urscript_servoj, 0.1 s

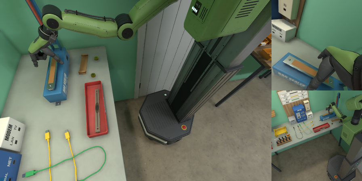R joints 48 3 64 -75 9, 722 -189 952, 1 6 -100, 99 -17 0, 69, tips 15 -12 123, 15 102 125, 6 43 78, -10 40 66. Torso joints 728. Base. Camera 506 366 1419, -22 -50 -84, -94 35 4
servoj([0.8340, 0.0561, 1.1249, -1.3109, 0.1613])
rq_move(72)
set_thumb([0.015, -0.012, 0.123])
set_index([0.015, 0.102, 0.125])
set_middle([0.006, 0.043, 0.078])
set_ring([-0.010, 0.040, 0.066])
set_torso([0.728])
set_base([0.000, 0.000, 0.0000])

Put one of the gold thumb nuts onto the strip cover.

rq_move(84)
set_thumb([0.015, -0.008, 0.124])
set_index([0.015, 0.098, 0.125])
set_middle([0.006, 0.044, 0.074])
set_ring([-0.010, 0.040, 0.065])
